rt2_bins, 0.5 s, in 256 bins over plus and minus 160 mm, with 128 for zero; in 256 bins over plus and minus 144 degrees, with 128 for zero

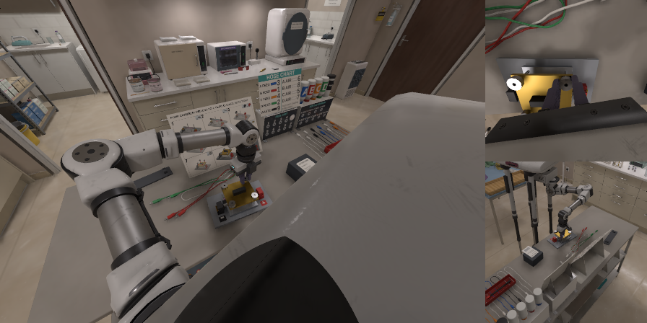R 534 -356 90, 0 0 -100, -11 -99 0, 22. Base. Camera 230 -56 601, 53 -49 -69, -68 -73 0

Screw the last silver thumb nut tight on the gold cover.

0 128 127 128 128 128 71 228 128 128 128
